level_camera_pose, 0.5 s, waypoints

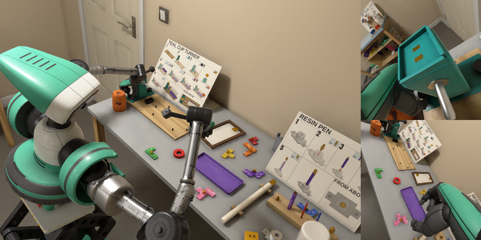R 98 760 868, 1 100 0, 21 0 98, 23, tips 15 21 124, 15 73 125, 6 43 74, -10 41 66, -21 39 60. L -217 1033 1546, 0 100 -2, 76 -2 -65, 16, tips 9 -24 124, 22 -67 125, 6 -44 69, -10 -42 62, -21 -40 56. Base. Camera 1068, 4 61 79, 100 -6 0
R524690467501600500521500598023t500500500i500500500m500500500r500500500l500500500 L446758637500600498576498435016t500500500i500500500m500500500r500500500l500500500 B500500500

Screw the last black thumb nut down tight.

Rt500501500 L446758637500600498576498435000t505480496i496521494m500500499r500500499
